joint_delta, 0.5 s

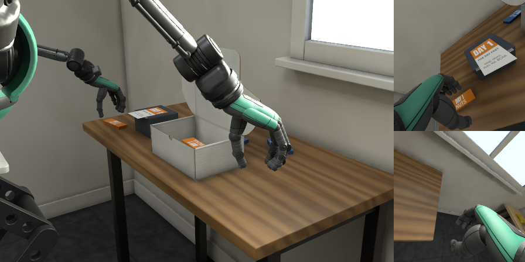R joints -1 137 -24 121 -110 23 -98, 440 -450 974, 1 1 -100, 90 -43 0, 34, tips 15 22 124, 21 72 125, 4 72 125, -13 73 122, -28 75 109. L joints 65 81 -80 103 53 -42 47, 507 410 847, 0 0 -100, -99 -14 0, 64, tips 15 -7 125, 21 -86 125, 4 -86 125, -12 -87 122, -28 -89 109. Torso joints 266. Base. Camera -55 -1026 1298, 51 79 -33, 84 -55 -2

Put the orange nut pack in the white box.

R503504499501505498497499i500501500m500500500r500501500l500500500 L563475436413551533441499i500501500m500500500r500500500 T499
